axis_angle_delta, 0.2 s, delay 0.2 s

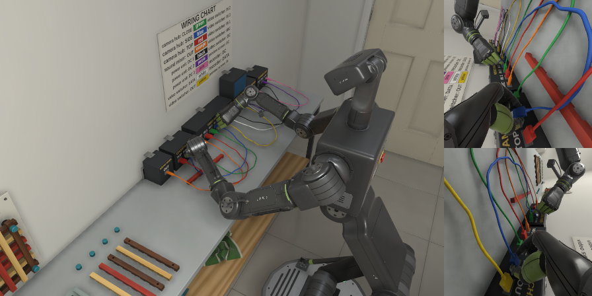R 664 -240 892, 65 0 -76, -3 100 -3, 9, tips 14 31 124, 16 64 125, 7 45 63, -10 43 56, -22 42 51. L 663 11 892, 66 1 -75, 1 100 2, 8, tips 8 -32 124, 16 -65 126, 7 -45 62, -10 -43 56, -22 -42 51. Base. Camera -106 1000 1911, 41 -67 -62, -86 -51 -1

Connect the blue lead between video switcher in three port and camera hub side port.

right position: -1.0 0.0 1.5; rotation: 0.65 0.76 0.05 0.1; gripper: 1.3; thumb: 0.0 -0.3 0.0; index: 0.0 0.1 0.0; middle: 0.0 0.0 0.0; ring: 0.0 -0.1 0.1; little: 0.0 0.0 0.0
left position: -1.1 0.1 1.5; rotation: -0.30 0.94 0.14 0.1; gripper: 1.7; thumb: 0.5 0.7 0.0; index: -0.1 -0.6 0.0; middle: -0.1 0.0 0.7; ring: 0.0 0.2 0.6; little: 0.1 0.2 0.5
